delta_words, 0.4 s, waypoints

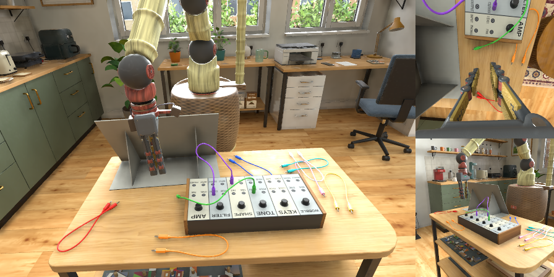R -165 400 582, 5 100 2, 16 1 -99, 26. Base. Camera 576, -2 48 88, 100 4 0

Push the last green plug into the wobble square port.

R left 28 down 48 away 23 cw 14 tipleft 2 B500500500
